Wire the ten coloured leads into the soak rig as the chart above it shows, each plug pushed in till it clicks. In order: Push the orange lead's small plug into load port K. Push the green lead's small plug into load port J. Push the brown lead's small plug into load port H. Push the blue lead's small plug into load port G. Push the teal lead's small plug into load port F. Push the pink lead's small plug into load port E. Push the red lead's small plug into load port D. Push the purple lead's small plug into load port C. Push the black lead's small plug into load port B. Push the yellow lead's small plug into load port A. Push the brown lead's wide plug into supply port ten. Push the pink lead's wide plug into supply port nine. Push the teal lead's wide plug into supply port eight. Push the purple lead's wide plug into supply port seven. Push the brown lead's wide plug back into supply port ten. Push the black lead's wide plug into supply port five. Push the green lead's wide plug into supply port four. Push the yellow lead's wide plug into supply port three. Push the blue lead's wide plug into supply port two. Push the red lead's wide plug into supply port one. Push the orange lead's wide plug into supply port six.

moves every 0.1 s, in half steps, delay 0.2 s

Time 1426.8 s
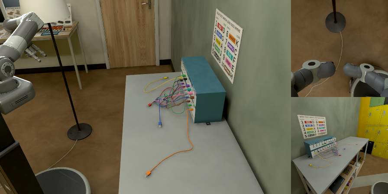C534 R265676672513597522589498455011t500481658i530625657m500516660r470616665e330590592

B500500509
R506500500500502500500 B502500499
B505500490
B509499480
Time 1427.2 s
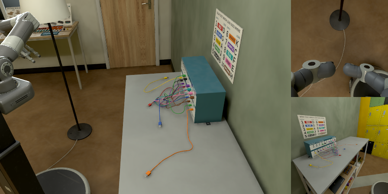C534 R256676669512597523591498459011t500481658i530624657m500516660r470616665e323589592

B514499471
R506500503 B519499463
B523499456
B526499449
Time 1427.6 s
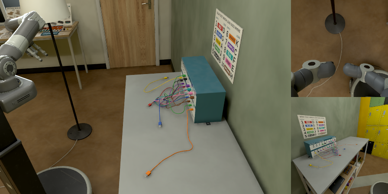C534 R273676676514596522588498452011t500481658i530624657m500516660r470616665e332589594

R503500500 B529498442
B531498436
B534498431
B536497427
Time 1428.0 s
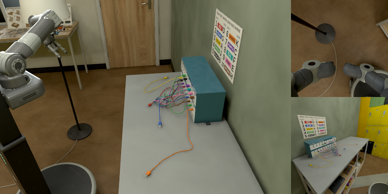C534 R314676690518597519578498437011t500481658i530624657m500516660r470616665e355589598

B537497423
B537497423
R501498498 B537497423
B537497423
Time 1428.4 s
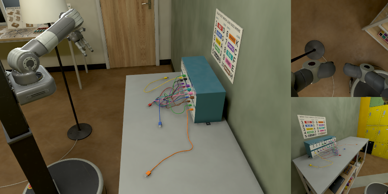C534 R370676696521597514561498421011t500481658i530624657m500516660r470616665e389589598

B536497426
B535497429
B533497433
B530498439
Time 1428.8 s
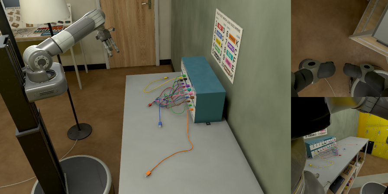C534 R428676689524597509541498409011t500481658i530624657m500516660r470616665e422589588

B527498445
B523498451
R498500500 B519498460
B516499469
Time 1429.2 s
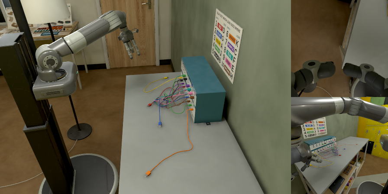C534 R471676673525597504523498403011t500481658i530625657m500516660r470616665e448589575

B512499478
B507499485
R496498501
hold
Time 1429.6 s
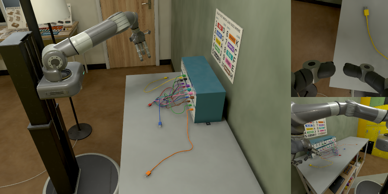C534 R490676664526597502514498401011t500481658i530625657m500516660r470616665e460589566

hold
R502500500500500500500
hold
hold
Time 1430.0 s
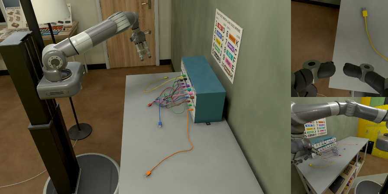C534 R490676663526597502514498401011t500481658i530625657m500516660r470616665e461589566

R498500500
hold
hold
R514512489500496500500 B500500500
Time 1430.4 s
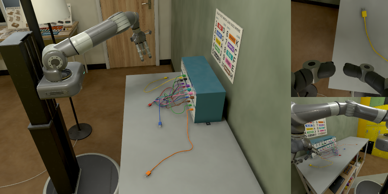C534 R491676663526597502513498401011t500481658i530625657m500516660r470616665e461589565

R529528479500494500500
R541540468500494500500
R548546465500492500500
R556552459502490500500
